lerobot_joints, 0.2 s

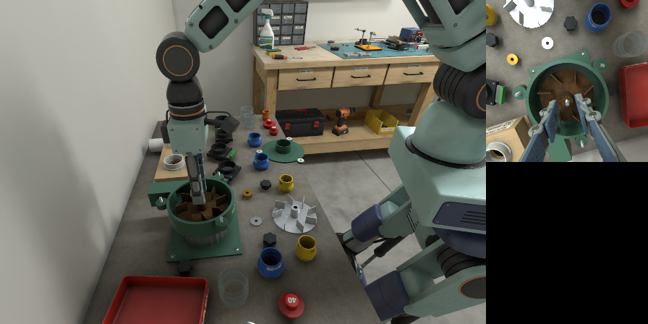R joints -9 39 10 92 -8 50 7, 548 153 134, 0 1 -100, -26 97 1, 32. Torso joints 376. Base. Camera 356 551 505, 18 -80 -57, -98 -21 -2
{"j1.pos": -9.0, "j2.pos": 38.7, "j3.pos": 10.1, "j4.pos": 91.6, "j5.pos": -7.7, "j6.pos": 50.5, "j7.pos": 7.0, "grip.pos": 23, "t1.pos": 376.5, "forward.pos": 0.0, "left.pos": 0.0, "turn_left.pos": 0.0}

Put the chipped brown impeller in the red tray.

{"j1.pos": -9.3, "j2.pos": 40.4, "j3.pos": 9.8, "j4.pos": 92.2, "j5.pos": -8.0, "j6.pos": 48.1, "j7.pos": 7.2, "grip.pos": 23, "t1.pos": 376.5, "forward.pos": 0.1, "left.pos": -0.1, "turn_left.pos": 0.0}
